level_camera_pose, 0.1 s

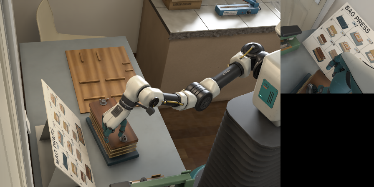R 29 1111 973, 0 100 0, -78 0 -63, 27, tips 17 19 124, 15 79 125, 6 44 74, -10 40 66, -21 39 59. Base. Camera 1251, 8 67 74, 99 -12 0
R507778493500600500422500437027t500500500i500500500m500500500r500500500l500500500 B500500500

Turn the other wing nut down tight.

R512778494500600500422500437031t496496500r500500499
